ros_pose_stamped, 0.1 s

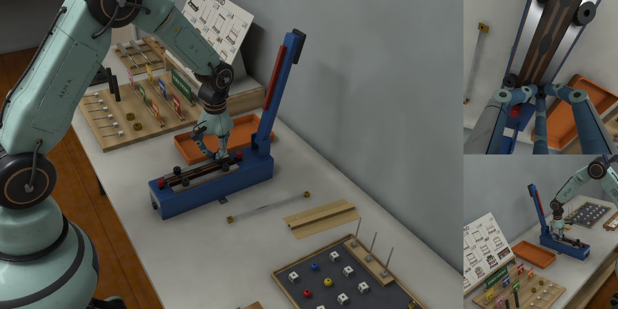R 452 90 102, 0 1 -100, 8 100 1, 13, tips 0 -15 146, 13 7 145, -13 7 146. Base. Camera 13 -769 863, 39 68 -62, 87 -49 0
pose: {position: {x: 0.4524, y: 0.0902, z: 0.1021}, orientation: {x: 0.042, y: 0.999, z: 0.003, w: 0.001}}
gripper: {position: 0.0135}
thumb: {thumb_x: 0.0000, thumb_y: -0.0147, thumb_z: 0.1460}
index: {index_x: 0.0129, index_y: 0.0072, index_z: 0.1453}
middle: {middle_x: -0.0130, middle_y: 0.0072, middle_z: 0.1463}
base: {forward: 0.0000, left: 0.0000, turn_left: 0.000}

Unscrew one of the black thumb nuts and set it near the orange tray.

pose: {position: {x: 0.4534, y: 0.0903, z: 0.1021}, orientation: {x: -0.201, y: 0.980, z: 0.003, w: 0.000}}
gripper: {position: 0.0001}
thumb: {thumb_x: 0.0000, thumb_y: -0.0034, thumb_z: 0.1405}
index: {index_x: -0.0004, index_y: 0.0005, index_z: 0.1379}
middle: {middle_x: 0.0023, middle_y: -0.0021, middle_z: 0.1376}
